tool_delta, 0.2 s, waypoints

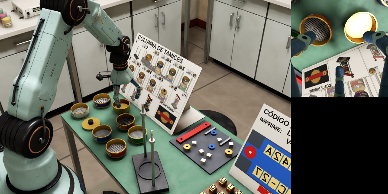R -122 818 1112, 1 100 -1, 38 0 92, 89, tips 0 -53 146, 46 26 147, -46 26 147. Base. Camera 922, -2 59 81, 100 4 0

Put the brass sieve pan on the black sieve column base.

R527529520499501500501t500500500i500501500m500501500 B500500500
